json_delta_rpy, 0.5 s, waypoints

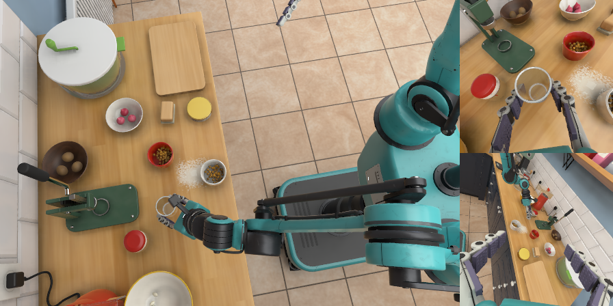R 409 -454 363, 61 67 -43, 79 -47 40, 116. L 722 -74 64, 53 -41 -74, -62 -79 -1, 49. Camera 568 79 1015, -5 -29 -96, -98 17 0

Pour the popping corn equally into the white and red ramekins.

{"right": {"position": {"x": 0.3, "y": -0.1, "z": -0.1}, "rotation": {"roll": 0.0, "pitch": -0.1, "yaw": 0.0}}, "left": {"position": {"x": -0.8, "y": 4.0, "z": -32.8}, "rotation": {"roll": -0.3, "pitch": 0.2, "yaw": 0.4}, "grip": 0.35}}
